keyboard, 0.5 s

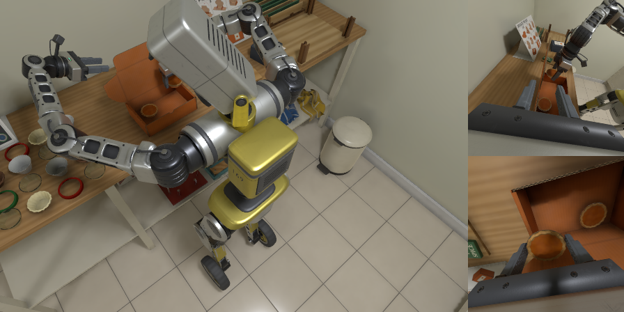R -235 887 958, -13 98 16, -76 0 -65, 73. L -453 714 846, 69 43 59, 65 0 -76, 40. Base. Camera 1007, 1 84 55, 100 -2 0

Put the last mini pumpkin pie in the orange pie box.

R> a34 f76 s9 x1
